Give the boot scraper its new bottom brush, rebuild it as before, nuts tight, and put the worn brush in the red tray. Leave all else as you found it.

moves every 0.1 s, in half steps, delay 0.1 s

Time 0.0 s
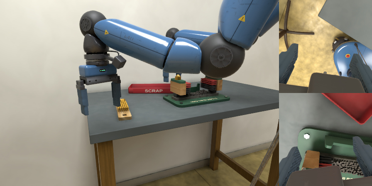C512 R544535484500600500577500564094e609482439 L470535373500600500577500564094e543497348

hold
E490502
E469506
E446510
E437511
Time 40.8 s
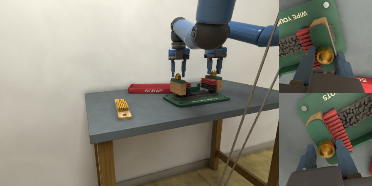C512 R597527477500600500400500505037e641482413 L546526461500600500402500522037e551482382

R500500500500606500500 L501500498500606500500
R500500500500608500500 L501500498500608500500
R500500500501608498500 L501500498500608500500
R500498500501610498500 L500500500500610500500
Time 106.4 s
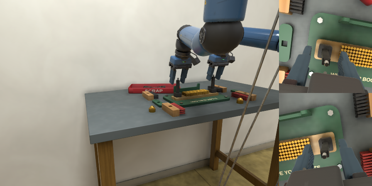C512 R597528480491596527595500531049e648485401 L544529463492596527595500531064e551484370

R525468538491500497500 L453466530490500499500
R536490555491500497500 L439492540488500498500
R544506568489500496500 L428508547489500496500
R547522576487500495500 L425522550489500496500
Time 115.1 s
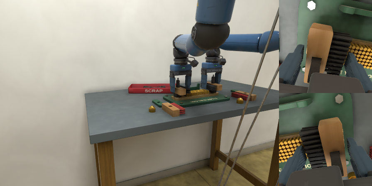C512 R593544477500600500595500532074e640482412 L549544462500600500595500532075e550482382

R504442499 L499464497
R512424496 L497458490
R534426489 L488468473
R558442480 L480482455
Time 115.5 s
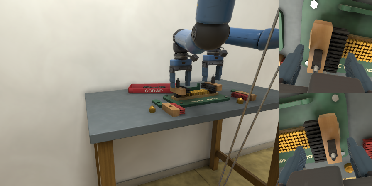C512 R595531476500600500595500532074e641483410 L549536460500600500595500532075e550482379

R579466475 L473494438
R591490471 L469502425
R593510471 L468508421
R588526472 L468512421
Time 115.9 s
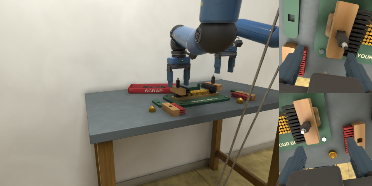C512 R613525471499600500595500532074e650485400 L542536446501600500595499532075e550485365

R578548477 L468518423
R564564480 L468526427
R545576486 L474540440
R528580493 L480548455
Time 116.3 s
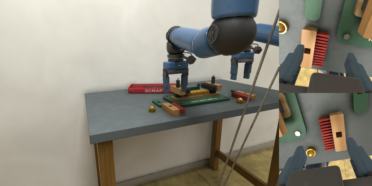C512 R627534466499600500595501532074e653485391 L536539431501600500595499532075e552485353

R513562498 L488540474
R504540499 L495528490
R500518500 L501516498
hold
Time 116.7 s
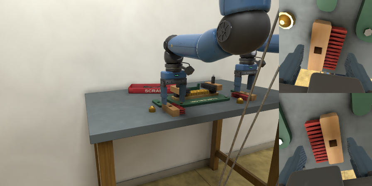C512 R631549465500600500595500532074e654485389 L533549424501600500595499532075e554484348

R501500498 L500498500
R501500498
hold
hold
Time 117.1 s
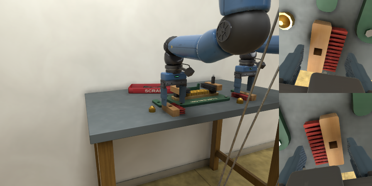C512 R631549465500600500595500532074e654485389 L533549425500600500595500532075e554484348

R500514500 L500514500
R500528500 L500528500
R500532500 L500532500
R500530500 L500530500
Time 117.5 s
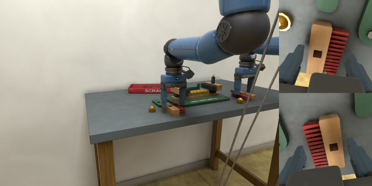C512 R631553465500600500595500532074e654485389 L533553425500600500595500532075e554484348

R500518500 L500518500
L500506500
hold
R501498498500500500473 L500500500500502500473
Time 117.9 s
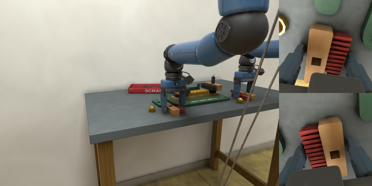C512 R631556465500600500595500532074e654485390 L533556425500600500595500532075e553484348

hold
R500500500 L500498500
hold
hold
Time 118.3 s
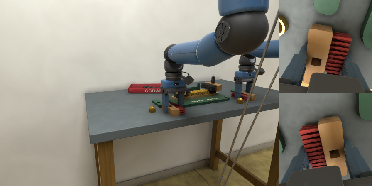C512 R631556465500600500595500532059e654485390 L533556425500600500595500531059e553484349

hold
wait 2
R500486500 L500484500
R497466501 L500464500
R493440502 L502436505
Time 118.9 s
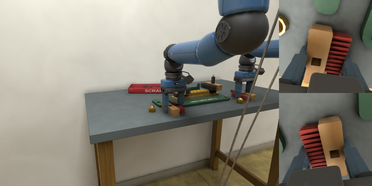C512 R631554465500600500595500532058e654485389 L533554425500600500595500531059e554484348

R486418504 L505412510
R472410507 L510404520
R457414513 L516408533
R440428519 L521420554
